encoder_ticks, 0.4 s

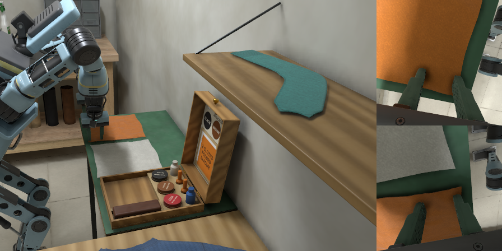R joints 165 12 -147 129 112 -23 171, 379 -93 15, 0 18 -98, -100 -2 0, 40. L joints 135 40 -114 130 -92 62 0, 382 116 15, 1 -18 -98, -100 -1 -1, 39. Torso joints 333. Base. Camera 234 -1554 799, 33 83 -44, 94 -34 6
3924,2182,380,3516,3317,1783,3997,40,3585,2502,756,3533,996,2750,2042,39,333,0,0,2048

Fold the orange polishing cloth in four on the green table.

3919,2182,380,3513,3316,1783,3996,40,3581,2501,754,3531,991,2748,2042,40,333,0,0,2048
